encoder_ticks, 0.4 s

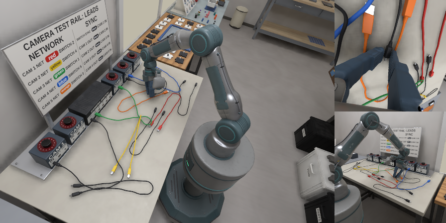R joints 45 37 97 7 65 -77, 397 -335 13, -15 31 -94, -44 83 35, 16. Torso joints 56. Base. Camera 483 512 842, -16 -65 -74, -98 5 17
2566,2474,3147,2126,2791,1170,16,56,0,0,2048

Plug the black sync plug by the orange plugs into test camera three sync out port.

2584,2472,3156,2117,2787,1156,16,56,0,0,2048
